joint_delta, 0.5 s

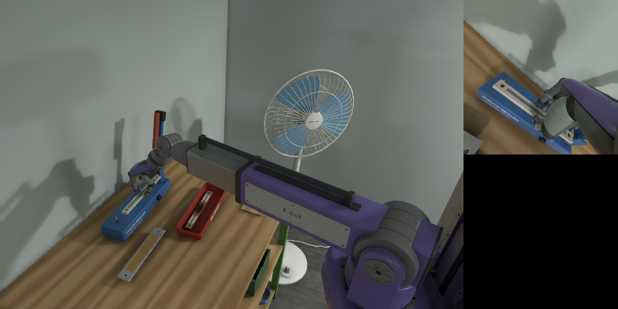R joints 34 88 152 13 -52 -21, 705 -369 112, -1 1 -100, 95 -30 -1, 15, tips 15 34 121, 24 63 123, 7 63 122, -8 29 65, -17 31 57. Torso joints 646. Base. Camera 385 493 860, 3 -83 -56, -100 -6 4

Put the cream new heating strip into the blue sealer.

R482486530492521518486t502518493i498491498m499490496r500500499l500500501 B500500500
